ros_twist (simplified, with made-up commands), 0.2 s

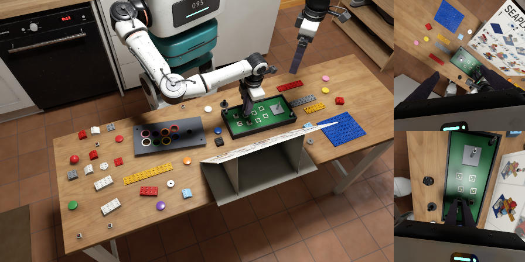R 423 55 67, 0 0 -100, 96 -29 0, 13. L 481 199 323, 0 0 -100, 50 -87 0, 128. Base. Camera 928 -543 1046, -46 31 -83, 57 82 -1

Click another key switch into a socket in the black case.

right_twist: {linear: {x: 0.000, y: 0.001, z: -0.025}, angular: {x: 0.00, y: 0.00, z: 0.00}}
right_gripper: {position: 0.000}
left_twist: {linear: {x: 0.000, y: 0.000, z: 0.000}, angular: {x: 0.00, y: 0.00, z: 0.00}}
left_gripper: {position: 0.128}
cmd_vel: {linear: {x: 0.000, y: 0.000}, angular: {z: 0.00}}
